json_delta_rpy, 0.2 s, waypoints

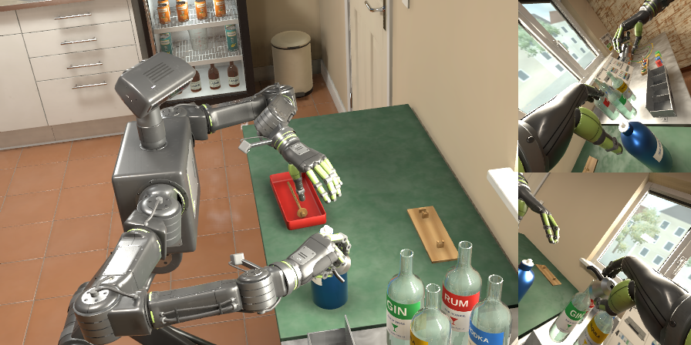R 415 -391 335, 55 44 -71, 57 42 70, 37, tips 15 20 124, 24 72 125, 6 73 125, -10 43 56, -22 41 51. L 399 -112 305, 25 -35 -90, -50 75 -43, 96, tips 15 13 123, 21 -106 124, 4 -106 125, -12 -107 121, -27 -103 103. Base. Camera 317 -1529 1277, -3 85 -53, 100 -3 -9

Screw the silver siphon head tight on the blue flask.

{"right": {"position": {"x": 0.1, "y": 0.2, "z": 0.3}, "grip": 0.23, "thumb": {"thumb_x": 2.7, "thumb_y": 25.5, "thumb_z": -6.9}, "index": {"index_x": -1.6, "index_y": -13.7, "index_z": -3.2}, "middle": {"middle_x": -0.4, "middle_y": -11.4, "middle_z": -3.3}, "ring": {"ring_x": -0.1, "ring_y": 0.3, "ring_z": -0.3}, "little": {"little_x": 0.7, "little_y": -0.9, "little_z": 0.8}}, "left": {"position": {"x": 9.1, "y": 8.1, "z": 0.8}, "rotation": {"roll": -11.4, "pitch": 14.5, "yaw": 1.6}, "thumb": {"thumb_x": 0.0, "thumb_y": 0.1, "thumb_z": 0.3}, "index": {"index_x": 0.0, "index_y": -0.1, "index_z": 0.0}, "middle": {"middle_x": 0.0, "middle_y": -0.2, "middle_z": 0.0}, "ring": {"ring_x": 0.0, "ring_y": -0.2, "ring_z": 0.0}, "little": {"little_x": -0.2, "little_y": -1.6, "little_z": -0.5}}, "base": {"forward": 0.0, "left": -0.1, "turn_left": 0.0}}
